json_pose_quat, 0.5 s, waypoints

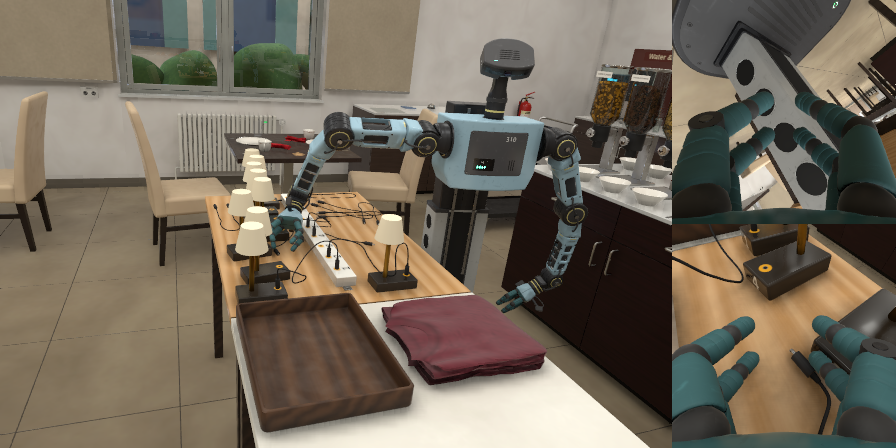R 120 -676 844, 84 -26 -47, -30 -95 0, 48, tips 18 -32 131, 19 32 131, -19 32 131, -19 -32 131. L -27 223 508, -10 -77 -63, 66 -53 53, 17, tips 19 17 131, 19 -17 131, -19 -16 131, -19 17 131. Base. Camera 1550 -751 1465, -92 16 -36, 14 99 7
{"right": {"position": [0.120, -0.676, 0.844], "rotation": [0.077, 0.847, -0.131, 0.509], "gripper": 0.048, "thumb": [0.018, -0.032, 0.131], "index": [0.019, 0.032, 0.131], "middle": [-0.019, 0.032, 0.131], "ring": [-0.019, -0.032, 0.131]}, "left": {"position": [-0.027, 0.223, 0.508], "rotation": [0.381, 0.852, 0.302, -0.193], "gripper": 0.017, "thumb": [0.019, 0.017, 0.131], "index": [0.019, -0.017, 0.131], "middle": [-0.019, -0.016, 0.131], "ring": [-0.019, 0.017, 0.131]}, "base": [0.000, 0.000, 0.000]}

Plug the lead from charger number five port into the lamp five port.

{"right": {"position": [0.121, -0.672, 0.838], "rotation": [0.072, 0.848, -0.124, 0.510], "gripper": 0.046, "index": [0.019, 0.031, 0.131], "middle": [-0.019, 0.031, 0.131], "ring": [-0.019, -0.031, 0.131]}, "left": {"position": [-0.026, 0.223, 0.507], "rotation": [0.381, 0.850, 0.304, -0.200], "gripper": 0.018, "thumb": [0.019, 0.016, 0.131], "middle": [-0.019, -0.017, 0.131]}}
